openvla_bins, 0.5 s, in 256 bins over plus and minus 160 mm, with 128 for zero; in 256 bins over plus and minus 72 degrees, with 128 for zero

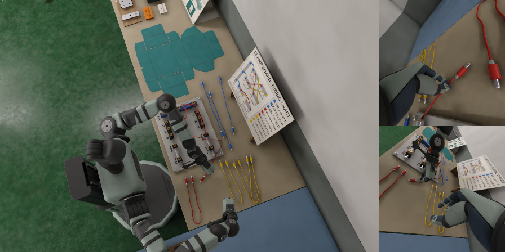R 172 381 1367, 4 33 94, 11 -94 33, 13, tips 13 22 105, 13 58 106, 5 36 63, -8 34 55. L 100 254 1595, 4 34 94, -80 -55 23, 0, tips 13 -34 105, 14 -47 106, 6 -38 53, -8 -36 47. Base. Camera 2408, -4 -34 -94

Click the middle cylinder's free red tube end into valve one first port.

128 128 128 128 128 128 41 128 128 128 128 128 128 128 128 128 128 128 128 128 128 130 128 128 128 1 128 130 128 127 127 129 128 128 128 128 128 128 128 128 128
